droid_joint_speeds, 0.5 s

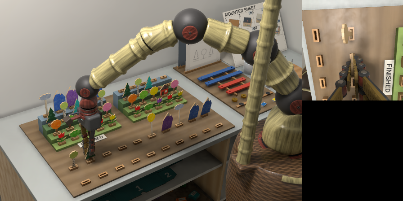R joints -69 41 23 68 0 47 139, 284 659 66, -1 0 -100, 95 33 -1, 3. Torso joints 258. Base. Camera -1031 849 1155, 80 -26 -55, -28 -96 4

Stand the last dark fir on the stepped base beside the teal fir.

[0.00, -0.04, -0.01, 0.01, 0.00, 0.04, 0.00, 1.00, 0.000, 0.000, 0.000, 0.000]
